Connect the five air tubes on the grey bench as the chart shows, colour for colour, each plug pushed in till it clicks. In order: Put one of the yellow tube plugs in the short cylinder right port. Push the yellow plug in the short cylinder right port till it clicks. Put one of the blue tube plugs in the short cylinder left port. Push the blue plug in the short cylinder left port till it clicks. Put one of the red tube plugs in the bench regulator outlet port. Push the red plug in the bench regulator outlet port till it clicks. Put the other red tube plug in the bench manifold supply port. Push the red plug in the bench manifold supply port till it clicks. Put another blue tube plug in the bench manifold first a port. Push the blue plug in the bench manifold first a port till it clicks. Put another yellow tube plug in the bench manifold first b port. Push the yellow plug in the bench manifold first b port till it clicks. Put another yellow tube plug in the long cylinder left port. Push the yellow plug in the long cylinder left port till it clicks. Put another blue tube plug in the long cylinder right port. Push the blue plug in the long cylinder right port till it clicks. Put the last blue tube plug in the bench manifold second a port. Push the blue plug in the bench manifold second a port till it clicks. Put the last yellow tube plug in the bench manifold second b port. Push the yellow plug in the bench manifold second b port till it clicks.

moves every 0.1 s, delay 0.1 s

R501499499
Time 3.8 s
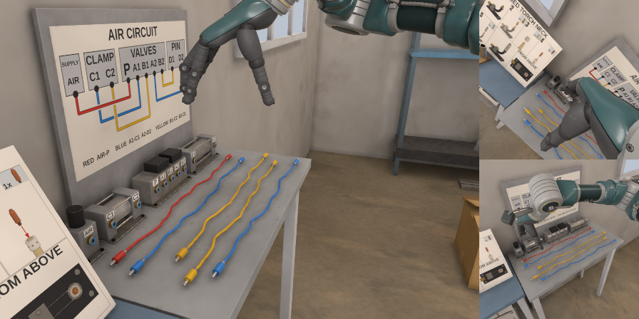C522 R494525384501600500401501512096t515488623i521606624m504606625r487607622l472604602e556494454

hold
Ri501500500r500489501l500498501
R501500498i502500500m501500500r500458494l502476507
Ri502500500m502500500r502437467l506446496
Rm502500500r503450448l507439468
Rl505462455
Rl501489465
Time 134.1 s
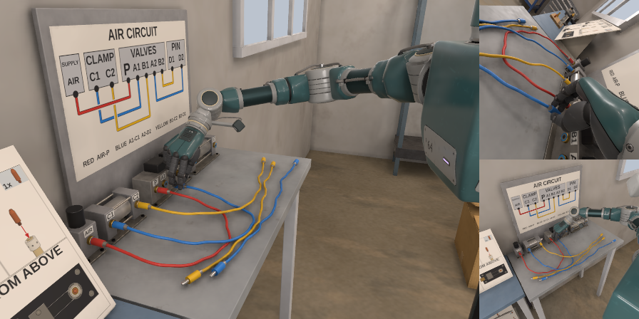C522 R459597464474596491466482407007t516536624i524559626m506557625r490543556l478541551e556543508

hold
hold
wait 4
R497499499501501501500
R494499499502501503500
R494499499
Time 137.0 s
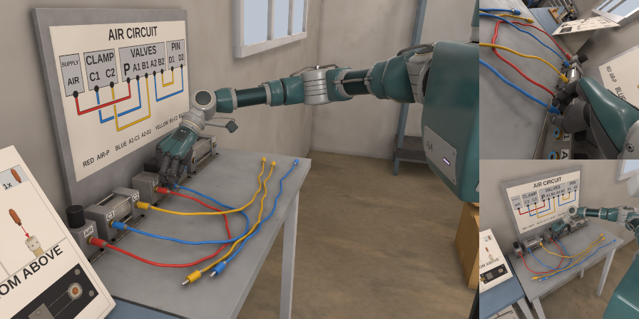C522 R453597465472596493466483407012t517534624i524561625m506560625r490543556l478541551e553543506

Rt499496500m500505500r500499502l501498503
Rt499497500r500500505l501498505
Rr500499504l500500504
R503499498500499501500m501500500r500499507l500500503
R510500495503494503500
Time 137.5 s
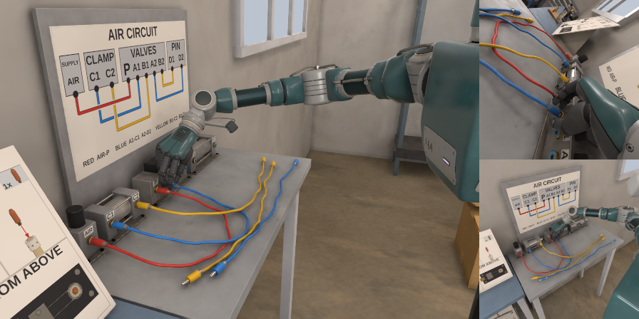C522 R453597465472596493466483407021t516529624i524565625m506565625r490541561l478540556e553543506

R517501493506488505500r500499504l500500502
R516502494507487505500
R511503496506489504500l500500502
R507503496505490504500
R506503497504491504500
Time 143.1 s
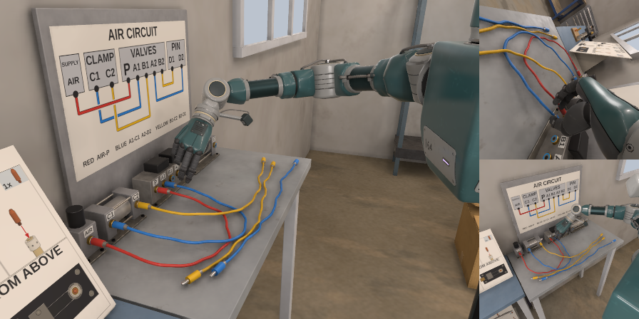C522 R465590465463593498487493401021t515529624i524565625m506565625r490540566l479539559e560540511

R528488525498517498500
R526494527498518498500
R523497527498518498500i500499500
R522498525499518498500
R522498524499518498500
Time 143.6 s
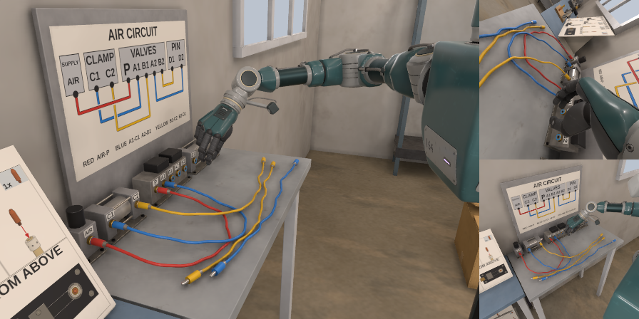C522 R479585481467594507454491412022t515529624i524565625m506566625r490540566l479539560e584532519

R521497524499518498500
R520498524498518498500
R519498523498518498500
R519499522499518498500
R519499522499518498500
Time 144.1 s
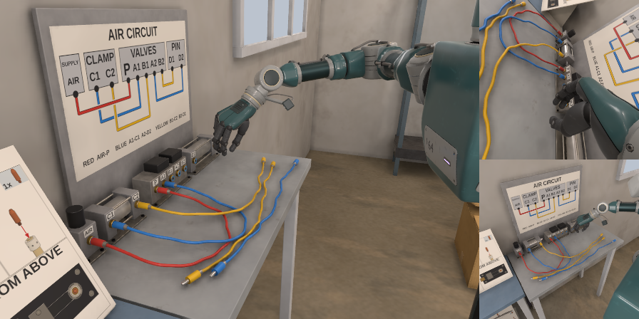C522 R490585495475596514427490433022t515529624i524565625m506566625r490540566l479539560e599527520

R519499522499518498500
R519499523499519498500
R520500524498519498500
R520501524498518498500
R520501524499518498500e518494497
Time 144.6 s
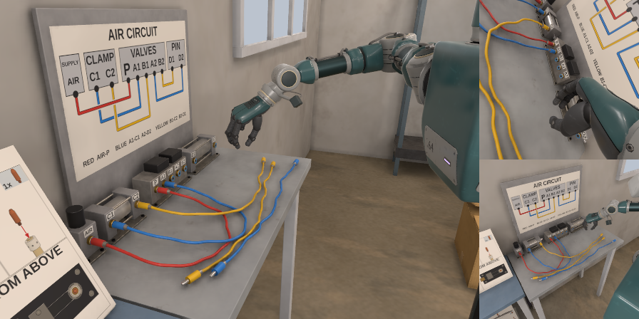C522 R499585507483597517409491459022t515529624i524565625m506566625r490540566l479539560e608522519

R521501526499518498500e518496496
R521500527499518498500
R523502528499518498500
R523505528499518498500
R520512524499515498500
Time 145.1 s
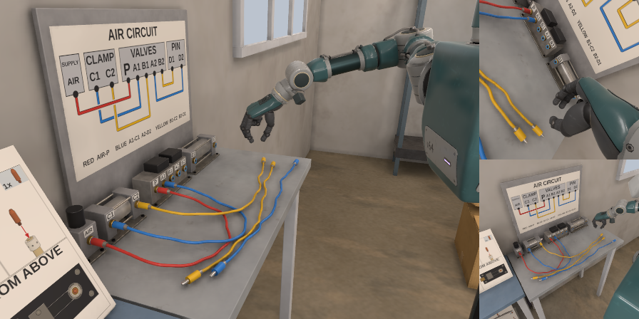C522 R510586523493598518401494491022t515529624i524565625m506566625r490540566l479539560e618519517

R515517518499512499500
R508520510500508499500
R503518503500505499500
R500511499
hold
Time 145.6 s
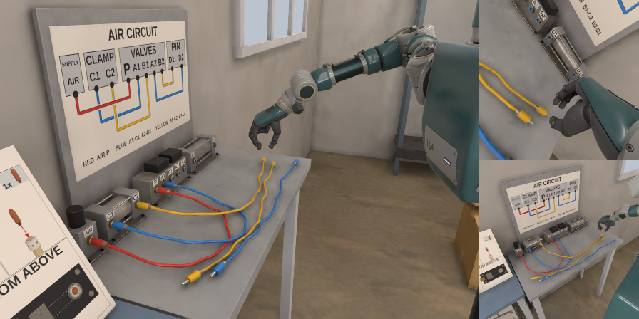C522 R516596530498598517400497508022t515529624i524565625m506566625r490540566l479539560e619518516

R501499498
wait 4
R500499499
hold
hold
hold
R499504495
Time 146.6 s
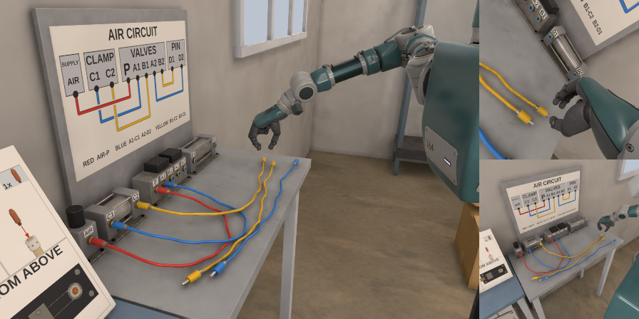C522 R515596530498598517400497508022t515529624i524565625m506566625r490540566l479539560e619518516

R498510492
R499514493
R500515496
R500514498
R500513498
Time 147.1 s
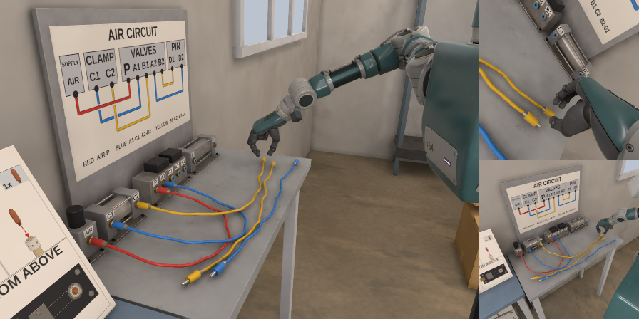C522 R515601528498598517400497508022t515529624i524565625m506566625r490540566l479539560e616519517

R501510499
R501508499
R501505498
R501503498
hold
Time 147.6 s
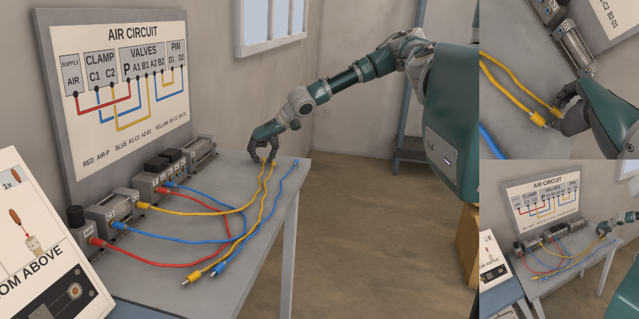C522 R515606528498598517400497508022t515529624i523564625m506566625r490540566l479539560e614520518

Ri500502501
Rt500505499i500499500m500498499r500500499l500500499
Rt501509498i500497500m500496499r500500497l501500497
Rt500499501i501501501m500500501r500501500l500500501
R501502499r500500501l500500501
R502502499t500498502i501499501m500499501
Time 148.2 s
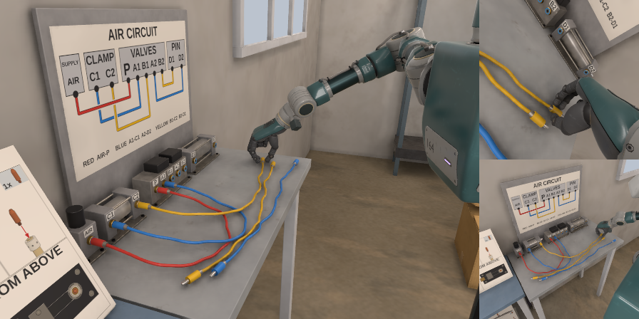C522 R514606528498598517400496508015t515534623i523563625m506563625r490540564l479539558e614520518

Rt500504500i500496500m500495500
Rt500506500i500495500m500494500
Rt500506500i500494500m500494500
Rt500503500i500494500m500494500
Ri500497499m500498499
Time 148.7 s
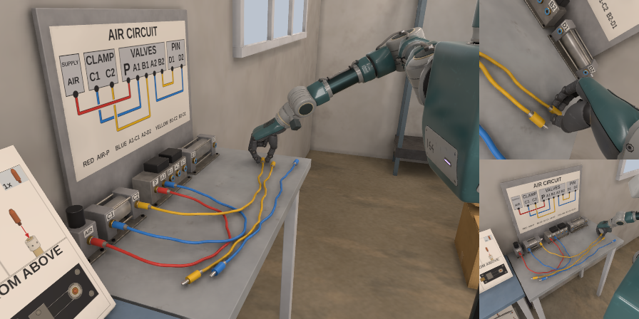C522 R514606528497598517400496507011t515534625i524560626m506559626r490540566l479539559e614520518

Rt501511496i499495498m500496497r500500499l500500499
Rt502519493i499492497m500492496r500500497l501500498
Rt502524490i498489496m499489495l501501497
R502502499r500500497
R502501499i498488495m499488494r500500497l501500497
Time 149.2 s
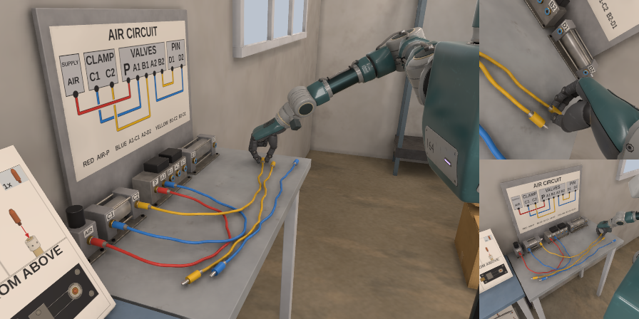C522 R514606528497598517400496507008t515536624i524560626m507559626r490540564l479539557e614520518

R502494498r500500497l500500498
R500486496501499500500t502521492r500500497l500500498
R492479489500494501500r500500497l500500498
R484478481499489501500
R478485474499484501500t503522491i498489496m499489495r500501498l500501498
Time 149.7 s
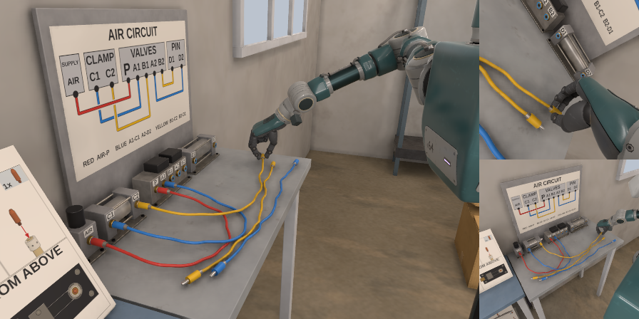C522 R513601526497598517400496504008t515536624i524559625m506559625r490540559l479540554e615519517

R474493471499482502500
R474498471499481502500
R476499473499481502500r499501499l500501499
R478499474499481502500
R479499475499481503500
